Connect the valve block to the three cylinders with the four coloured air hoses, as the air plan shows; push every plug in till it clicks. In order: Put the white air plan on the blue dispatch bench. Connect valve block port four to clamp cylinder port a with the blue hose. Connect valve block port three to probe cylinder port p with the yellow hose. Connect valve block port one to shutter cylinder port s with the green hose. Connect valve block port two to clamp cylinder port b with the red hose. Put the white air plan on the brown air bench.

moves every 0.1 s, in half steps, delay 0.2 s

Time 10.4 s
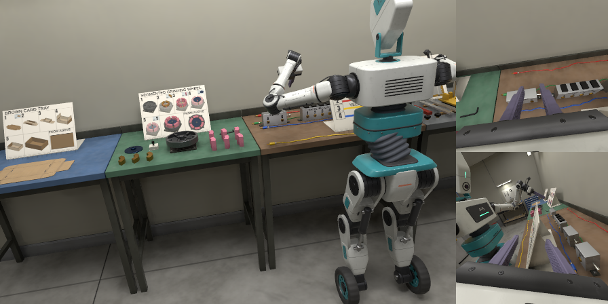C523 R739626754406523475488547588061e790613697 L572622760490571570599500514041e545619663

hold
L500500500500500500503
L500500500500500500495
hold
hold
R480504495 L500500500500500498505
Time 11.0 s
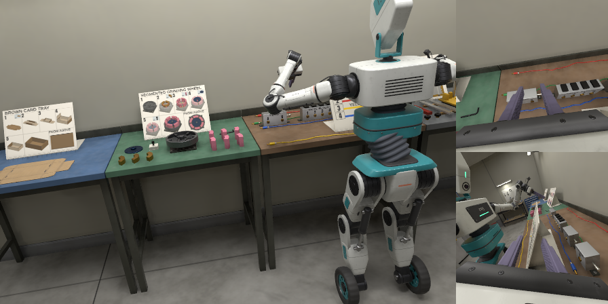C523 R739626754406523475489547588050e790613697 L573623760490570570599500514044e545619663

R460510490500500500496
R449514486
R445514486500500500491
R445512486
R450512488
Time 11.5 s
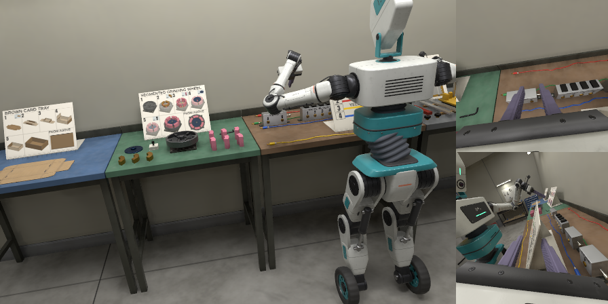C523 R730629752406523475489547588042e792615694 L573623760491570570599500514039e545619663

R466508491
R480504493
R492502498
R498502500500500500503
hold
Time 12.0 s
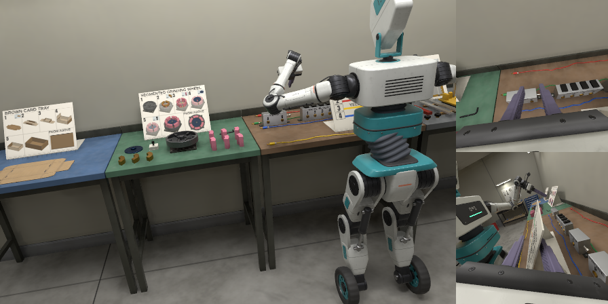C523 R720631749406523475488547588041e793617692 L573623760491570570599500514039e545619663

R500500500500500500460
hold
hold
hold
hold
hold
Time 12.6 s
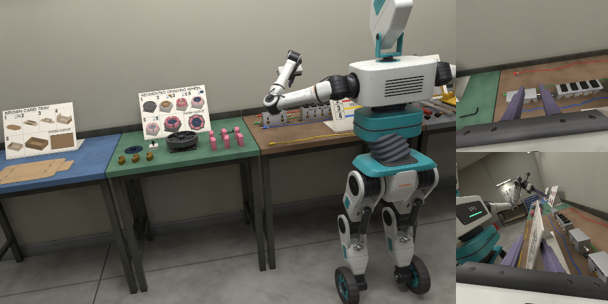C523 R720631749406523475488547588044e793617692 L573623760491570570599500514039e545619663

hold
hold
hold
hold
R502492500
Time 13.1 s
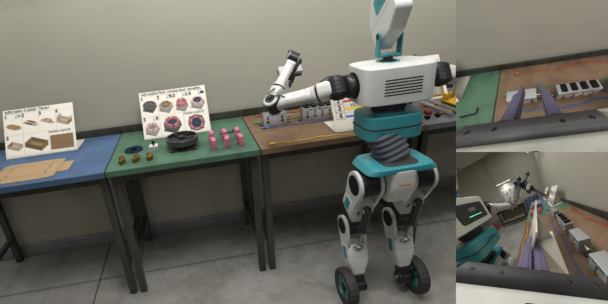C523 R720631749406523475489548587003e793617692 L572623760491570570599500514039e545619663

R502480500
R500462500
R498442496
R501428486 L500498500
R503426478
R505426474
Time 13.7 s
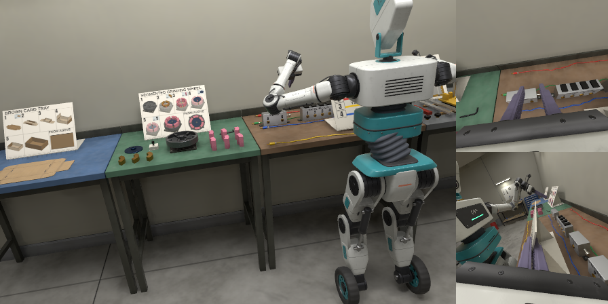C523 R720623749406524475489546588005e794614692 L572623760491570570599500514039e545619663

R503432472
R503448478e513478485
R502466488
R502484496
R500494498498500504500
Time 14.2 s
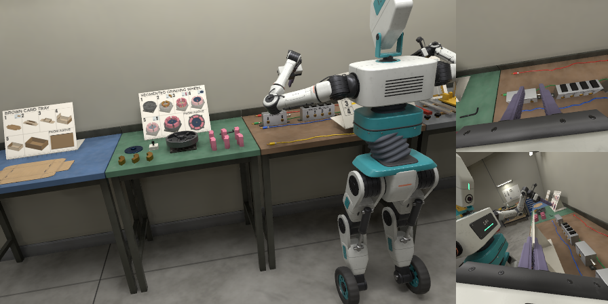C523 R721605743406524475489547588003e798608688 L573622760491570570599500514039e545619663

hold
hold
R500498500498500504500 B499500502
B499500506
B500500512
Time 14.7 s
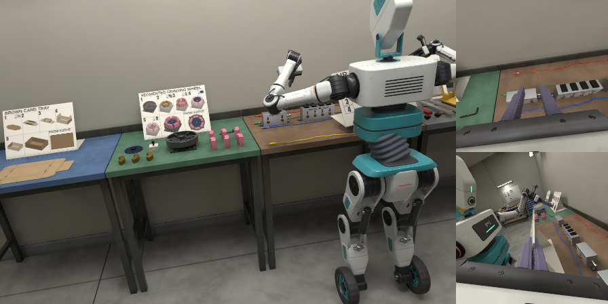C523 R721604742406524475489547588003e798607687 L573622760491570570599500514039e545619663

R498498500500500504500 B500500519
B500500526
L498500498 B500500533
R498496500 B500500539
B499500545
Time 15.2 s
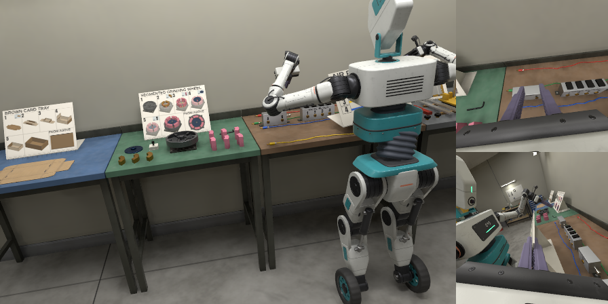C523 R714604744407523470484547587003e794608694 L565622754487570570598500519039e543619656

B499500550
L498500498 B500500555
B500500560
B499500564
R498498499 B499500568
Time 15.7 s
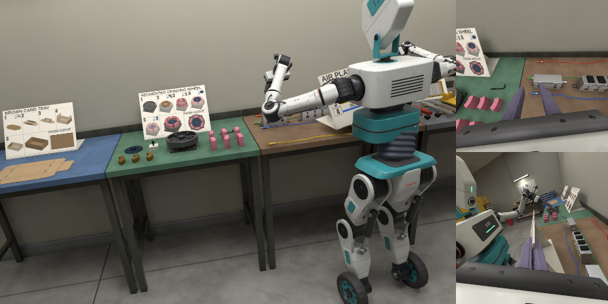C523 R693603750414523454468547583003e780608714 L544622732474570566593500537039e540619631

B499500572
B499500576
B500500578
L499500497 B500500580
B499500582
